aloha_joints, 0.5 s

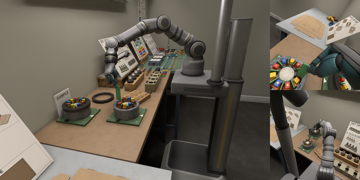R joints -25 48 20 67 29 53 -55, 419 420 985, -30 5 -95, 13 99 1, 0, tips 13 31 105, 14 42 105, 5 37 53. Torso joints 576. Base. Camera 76 1114 1274, 30 -87 -38, -95 -31 -5
[-0.429, 0.845, 0.348, 1.161, 0.501, 0.933, -0.966, 0.00, 0.013, 0.031, 0.105, 0.014, 0.042, 0.105, 0.005, 0.037, 0.053, 0.576, 0.000, 0.000, 0.000]

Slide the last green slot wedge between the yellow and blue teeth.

[-0.431, 0.942, 0.353, 1.173, 0.501, 0.843, -1.022, 0.00, 0.015, 0.042, 0.101, 0.014, 0.039, 0.103, 0.005, 0.038, 0.052, 0.576, 0.000, 0.000, 0.000]
